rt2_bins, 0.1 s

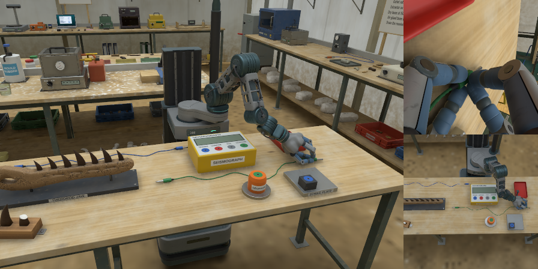R 531 449 24, 25 79 -56, 80 16 58, 5, tips 0 -19 155, 10 0 152, 0 5 151, -19 0 155. Base. Camera 1512 -336 695, -86 24 -44, 26 97 1

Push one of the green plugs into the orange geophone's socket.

0 128 128 131 128 128 128 255 128 124 131 134 128 134 128 134 134 123 128 134 128 128 128
